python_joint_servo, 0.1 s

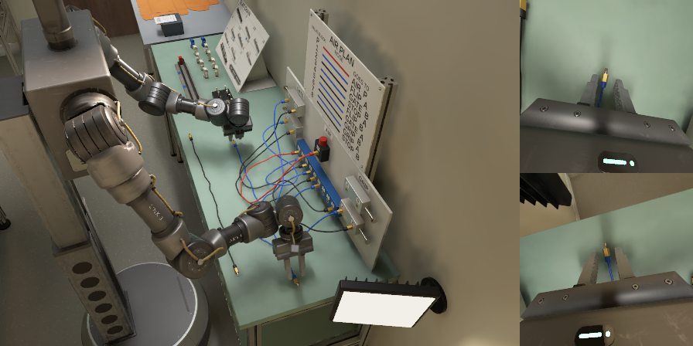R joints 16 24 -24 82 33 -100 78, 487 -443 45, -4 -41 -91, -100 9 0, 30. L joints 28 8 -43 74 13 -104 106, 537 212 45, 4 41 -91, 100 -8 0, 29. Torso joints 940. Base. Camera 119 -1053 1177, 27 65 -71, 92 -38 0
right.servo_j([0.287, 0.416, -0.413, 1.437, 0.573, -1.750, 1.366])
right.gripper.move(0.030)
left.servo_j([0.490, 0.136, -0.744, 1.289, 0.235, -1.809, 1.852])
left.gripper.move(0.029)
torso.move(0.940)
base.move(0.000, 0.000, 0.000)

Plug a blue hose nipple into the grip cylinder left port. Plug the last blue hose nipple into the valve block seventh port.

right.servo_j([0.286, 0.386, -0.404, 1.379, 0.570, -1.693, 1.363])
right.gripper.move(0.025)
left.servo_j([0.481, 0.118, -0.734, 1.232, 0.239, -1.754, 1.851])
left.gripper.move(0.026)
